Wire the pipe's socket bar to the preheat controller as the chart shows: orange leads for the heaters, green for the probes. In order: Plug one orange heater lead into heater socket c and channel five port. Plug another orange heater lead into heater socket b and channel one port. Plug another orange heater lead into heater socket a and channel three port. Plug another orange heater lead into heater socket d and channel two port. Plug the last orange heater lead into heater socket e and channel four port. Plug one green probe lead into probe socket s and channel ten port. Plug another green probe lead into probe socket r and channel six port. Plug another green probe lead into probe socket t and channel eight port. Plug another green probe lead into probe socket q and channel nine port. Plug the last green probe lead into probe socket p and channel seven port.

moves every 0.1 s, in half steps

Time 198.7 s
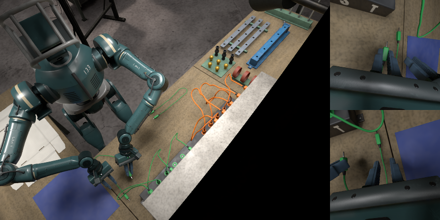C560 R411772300535587464428500431023e324697297 L432770312498579439424459450011e475694398

R526506501 L502500500498502502500
R510502496 L500500500
hold
hold
R500500500
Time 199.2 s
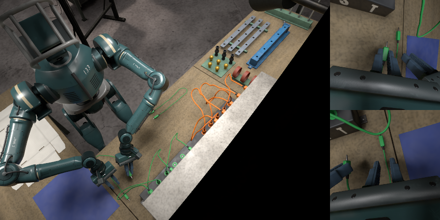C560 R414772300535587465428501431023e327698297 L432770312498579438423459451011e476694399

R506500494
R517500485500498500500
R525500477
R523500475500498500500e518492499
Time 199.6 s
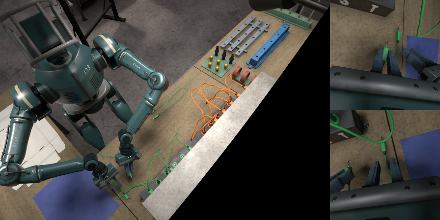C560 R417772296535587465428501430023e329698297 L432770312498579438423459451011e476694399

R519498481
hold
R502500496
hold
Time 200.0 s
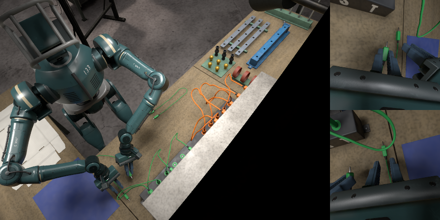C560 R419772294535587465429501430023e331697297 L432770312498579438423459451011e476694399

hold
hold
R510508490
R521518481
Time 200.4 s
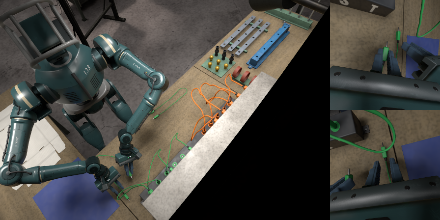C560 R420773293535587465429501430023e332697297 L432770312498579438423459451011e476694399

R527530475
R525538473
R521540479500502500500
R512534488
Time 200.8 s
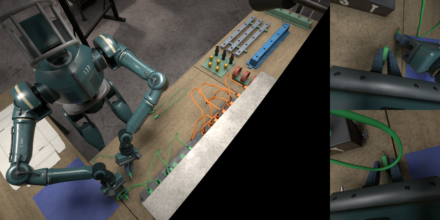C560 R425781288535587465428501430023e338701298 L432770312498579438423459451011e476694399

R506526494
R502518496500500500477
hold
hold
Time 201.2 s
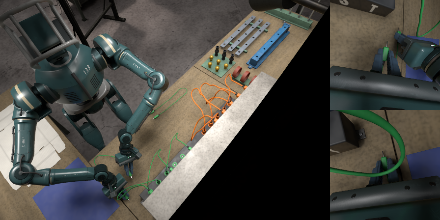C560 R425784288535587465428500431012e339703299 L432769312498579438423459451011e476694399

hold
R500502502 L500500502
R496490506 L496494510502496506500
R488474514 L491488522506490512500
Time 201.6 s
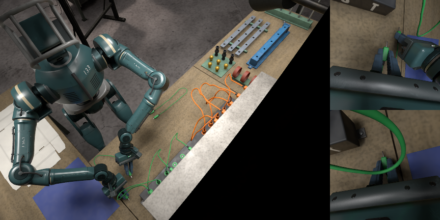C560 R425783288535587465428500430011e339702299 L432769313497579438424458450011e476695399

R469456527 L487478540511478524500
R449448542502500500500 L484470552517468537500
R430442556504502504500 L482464559524458547500
R422432559506502506500 L482460563528450553500
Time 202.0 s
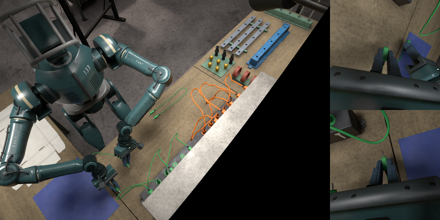C560 R413771298533588466428501431011e329697297 L428762324488584448455449427011e481693406

R426422552508504508500 L482458563532448553500
R433410542512504508500 L484458562534446551500
R441400530514504510500e448444508 L488458560536446547500e523488539
R447392522514504512500e454440508 L490460562539446545500e519490537
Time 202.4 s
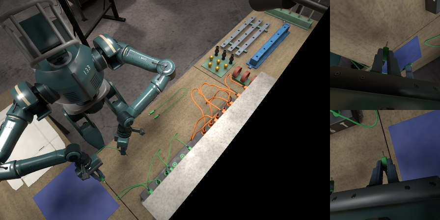C560 R400752305527592472426501433011e316688298 L425754337475589461506462408011e486692414

R453390516512504512500e464446511 L492458560539448541500e519490539
R460396513512504512500e468454511 L494460558539450537500e515490537
R468408505510504510500 L498462552535456531500e515486535
R476424501508502508500 L503468546529466525500
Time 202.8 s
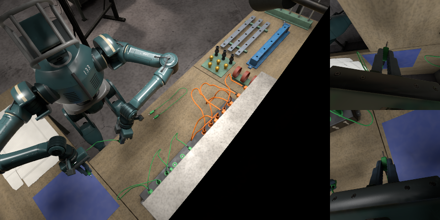C560 R392732307520596478424500435011e309678300 L424745349463589473544491411011e489690422

R484448497 L507476534520480515500
R490466496504500502500 L507484522510488508500
R496484498 L506492510504496502500
R498494500
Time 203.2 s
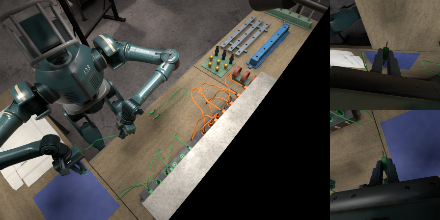C560 R390726306518596480424501435011e307675301 L425743353460589476551500414011e491688426

R500500500
hold
hold
hold
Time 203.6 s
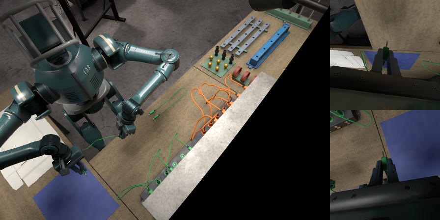C560 R390726306518596480424501435011e307675301 L425743353460589477550500414011e491688426

hold
hold
hold
hold
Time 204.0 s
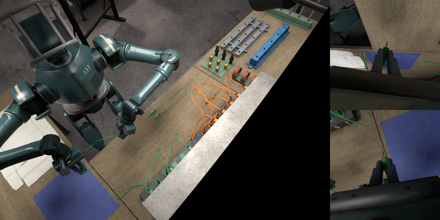C560 R390726306518596480424501435011e307675301 L425743353460589477550500414011e491688426

hold
hold
B500502501
B500507502
